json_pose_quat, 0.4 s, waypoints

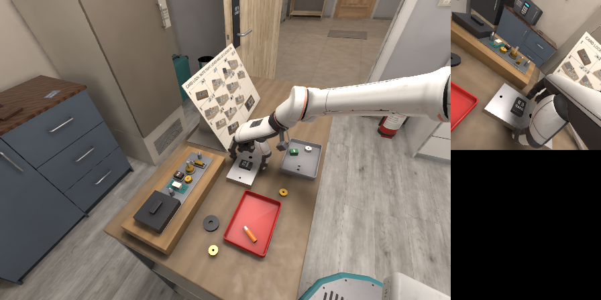R 666 -206 24, 1 0 -100, 99 10 1, 55, tips 22 16 177, 22 119 178, 9 64 89, -14 61 79, -31 60 72. Base. Camera 444 241 581, 41 -58 -70, -85 -53 -7
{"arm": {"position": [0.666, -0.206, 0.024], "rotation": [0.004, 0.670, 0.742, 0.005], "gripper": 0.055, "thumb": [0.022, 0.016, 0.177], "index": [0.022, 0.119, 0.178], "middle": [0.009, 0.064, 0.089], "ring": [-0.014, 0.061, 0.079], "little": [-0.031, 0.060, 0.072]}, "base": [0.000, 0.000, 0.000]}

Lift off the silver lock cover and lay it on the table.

{"arm": {"position": [0.666, -0.206, 0.025], "gripper": 0.060, "thumb": [0.021, 0.012, 0.177], "index": [0.022, 0.124, 0.178], "ring": [-0.014, 0.062, 0.079]}}
